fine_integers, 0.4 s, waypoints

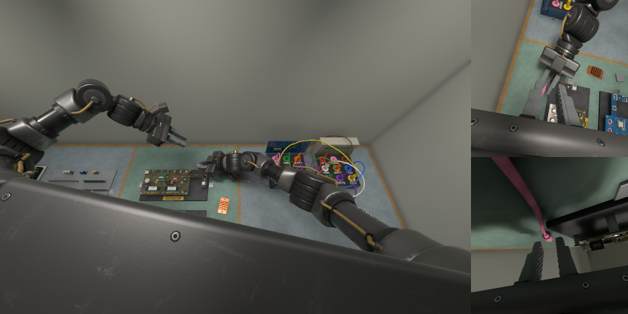R 452 247 26, 8 82 -57, -100 10 0, 21. L 450 288 214, 13 -63 -77, -98 -20 0, 21. Base. Head 12 60. Camera 115 14 759, 49 10 -87, 20 -98 0
45247,24702,2637,-15443,17032,8099,2065,45005,28769,21354,20206,-16410,7337,2064,0,0,0,2016,10501

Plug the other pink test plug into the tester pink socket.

46327,24666,2534,-15608,17026,8054,2065,45043,28711,21377,20228,-16388,7364,2118,-27,0,8,2015,10500
